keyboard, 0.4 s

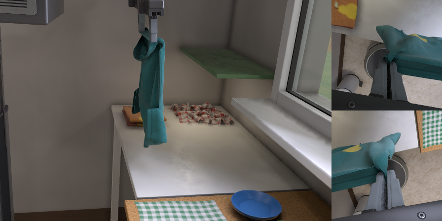R -25 179 1221, 8 100 1, 22 0 -97, 5. L -75 178 1434, 8 100 2, 21 0 -98, 3. Base. Camera 1386, 3 32 95, 100 -8 0

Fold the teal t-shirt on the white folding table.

R> d48 r3 w10 i1 l4 x2 L> d49 r3 w10 i1 l4
